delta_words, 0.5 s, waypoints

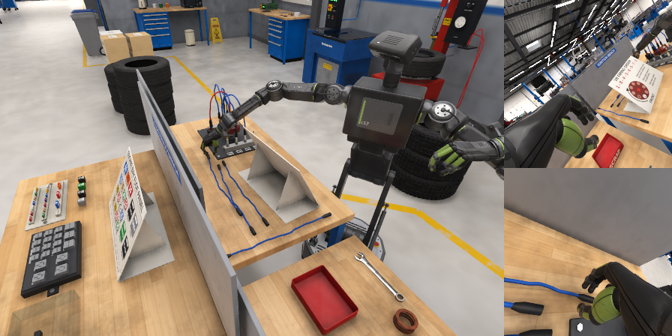R -230 826 1269, -4 100 1, -100 -4 0, 26, tips 15 26 125, 24 68 125, 6 67 125, -10 40 66, -21 39 59. L 577 504 681, -45 89 6, 89 46 -9, 26, tips 15 -26 124, 24 -67 125, 6 -68 125, -10 -40 66, -21 -39 59. Base. Camera 1708, 0 59 81, 100 0 0

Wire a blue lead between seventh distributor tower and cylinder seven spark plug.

R left 15 down 21 away 15 tipnear 2 cw 1 tipright 2 open 1t500500500i500500500m500501500r500500500l500500500 L right 0 tipaway 0 open 1t500500500i500500500m500500501r500500501l501500499 B500500500
